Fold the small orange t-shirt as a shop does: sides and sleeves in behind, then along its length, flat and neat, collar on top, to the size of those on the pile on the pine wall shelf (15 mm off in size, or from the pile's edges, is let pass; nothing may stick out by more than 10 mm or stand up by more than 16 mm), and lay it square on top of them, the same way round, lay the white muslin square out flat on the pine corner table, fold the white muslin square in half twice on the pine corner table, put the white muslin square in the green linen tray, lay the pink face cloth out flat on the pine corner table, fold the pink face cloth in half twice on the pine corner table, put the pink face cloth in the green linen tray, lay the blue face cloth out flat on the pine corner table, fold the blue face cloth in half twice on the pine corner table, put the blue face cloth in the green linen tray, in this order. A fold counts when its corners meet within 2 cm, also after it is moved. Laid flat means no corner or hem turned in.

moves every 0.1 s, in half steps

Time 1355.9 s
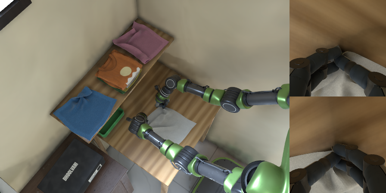C564 R506923441500600500584500554000t500496644i512502647m488501646e593842410 L475923405500600500523500597000t500504645i512496647m488496646e532837333

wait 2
Rt500525484i500478487m500482489 L503500497t500474483i500521487m500521488
Rt500508494i500494495m500497496 Lt500491493i500506494m500506495
Rt500488500i500514499m500515500 Lt500512500i500488499m500488500
Rt500480502i500519500m500518501 Lt500520501i500483500m500482500
Rt500478503i500521500m500523502 Lt500523502i500480501m500479501
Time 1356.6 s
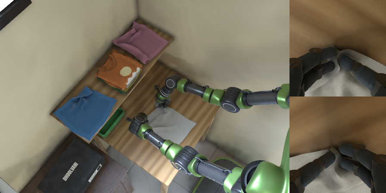C564 R506923441500600500584500554013t500484645i512514646m488514646e593842410 L475923405500600500523500597012t500516644i512486646m488486646e532837333

Rt500486501m500515501 Lt500515502i500484501m500481501
Rt500495500i500506500m500507500 Lt500509501i500489501m500486501
Rm500501500 Lt500503500i500492500
R504498499t500501500m500499500 Lt500498499i500501500m500501500
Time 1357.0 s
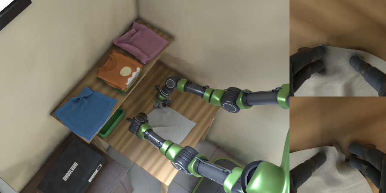C564 R506923441500600500584500554032t500475645i512524646m488524646e593842410 L475923405500600500523500597035t500526645i512474646m488472646e532837333

R504498501i500499500 L502498495t500491498i500508499m500509499
R507498502 L502498493t500483495i500516497m500516497
R507498502 L501498491t500477491i500520494m500521494
R509498501 L499498492t500506502i500497501m500498501
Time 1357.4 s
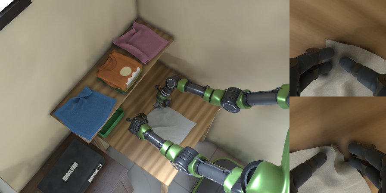C564 R506923442500600500584500554031t500475645i512523646m488523646e594842410 L475923404500600500523500597001t500507639i512490643m488488643e532838333

R509498501 L499498492
R509498501 L501498491i500487504
R508498504 L501498491
R508498504 L501498491i500496501m500497501
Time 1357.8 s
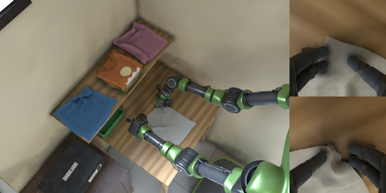C564 R507923442500600500584500554031t500475645i512523646m488523646e594843410 L474923403500600500523500597027t500523645i512479646m488479646e532839332

L501498491t500502501m500497501
R507498502 L501498491t500502501i500497501
R507498502 L501500491
R509498501 L501500491t500501500
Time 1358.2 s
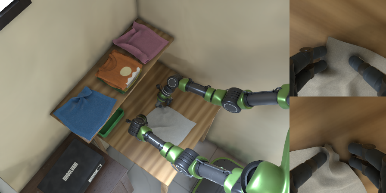C564 R508923443500600500584500554031t500475645i512523646m488523646e595843410 L474923402500600500523500597031t500525646i512476647m488477647e533839331

R507498502 L501500491i500501500m500498501
hold
R504498501
R504492499 L501494496
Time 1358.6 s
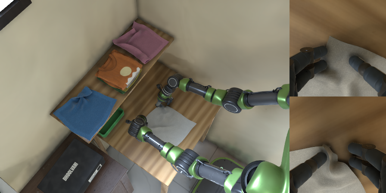C564 R509923443500600500584500554031t500475645i512523646m488523646e595843410 L474923401500600500523500597031t500525646i512477647m488477647e533840331

R504480499 L501482497t500499500
R504464499 L501466497m500498500
R502448499 L502446499m500500499
R502446499 L502446499m500501499
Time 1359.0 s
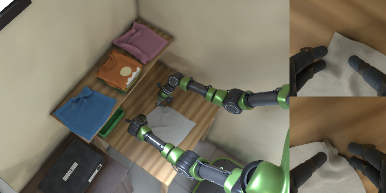C564 R509917443499600500584501554031t500475645i512523646m488523646e597845409 L474918401500600500523500597031t500524646i512477647m488476647e534841329

L503460497
Lm500501500
hold
hold
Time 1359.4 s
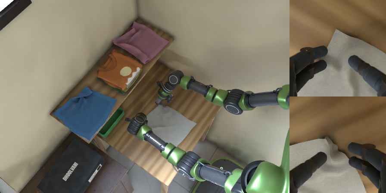C564 R509914443500600500584500554031t500475645i512523646m488523646e598845409 L474915401500600500523500597030t500524646i512477647m488477647e535842328

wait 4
L504496499
hold
hold
hold
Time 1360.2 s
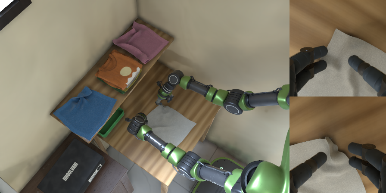C564 R509914443500600500584500554031t500475645i512523646m488523646e598845409 L474914401500600500523500597030t500524646i512477647m488477647e535842328

R501498491506496506500 L513502495
R501502485511492513500 L525504492
R501504478514488516500 L535508486
R499504477515486520500 L541508484
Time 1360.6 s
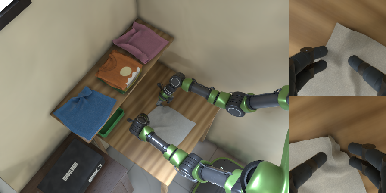C564 R509915442494600505582502558031t500475645i512523646m488523646e601848406 L478915400500600500523500597030t500524646i512477647m488477647e538844327

R499506477515484520500 L541508484
R499508477515486520500 L539510485
R499510484511490515500 L528514488
R499514490507494508500 L516516492
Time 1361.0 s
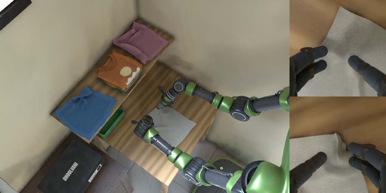C564 R508916439483598511577506564031t500475645i512523646m488523646e606851402 L483917398500600500523500597030t500524646i512477647m488477647e543848324

R498518494 L509518495
R499518496 L505518496
R499518498 L505520496
R499518498 L503520497
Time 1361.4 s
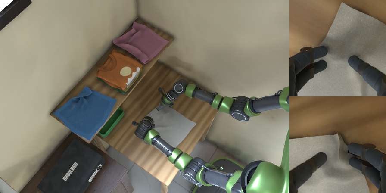C564 R507919438483598512576506564031t500475645i512523646m488523646e606851402 L484920397500600500523500597030t500524646i512477647m488477647e543849323

R499520498 L503518497
R499518498 L503516497
R499512498 L504512499
hold
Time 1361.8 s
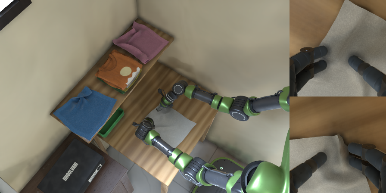C564 R507922438483598512576506564031t500475645i512523646m488523646e605851402 L484923397500600500523500597030t500524646i512477647m488477647e543849323

hold
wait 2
R503492501
R504482505
R504476507
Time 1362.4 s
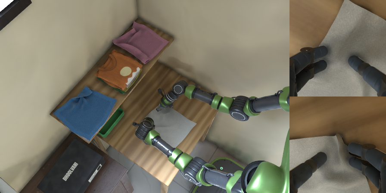C564 R507922438483598512576506564031t500475645i512523646m488523646e605851402 L484923397500600500523500597030t500524646i512477647m488477647e543848323

R503474509
R501480508496496493500
R496488508491490486500 Li500499500
R492492507489488480500
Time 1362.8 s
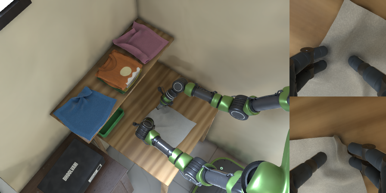C564 R507918440485598510575505566031t500475645i512523646m488523646e603850404 L484923397500600500523500597030t500524646i512477647m488477647e543848323

R490496508487486479500
R490498508487486479500 Li500499500
R491498505487486479500 L501500497
R492500501
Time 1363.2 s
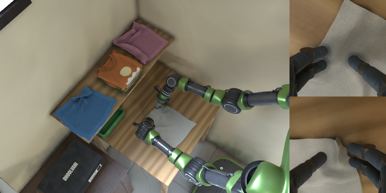C564 R506918441496600502571501571031t500475645i512523646m488523646e593842410 L484923397500600500523500597030t500524646i512477646m488477647e543849323

R492502494495494491500
R492506490
R494508487
R494508489
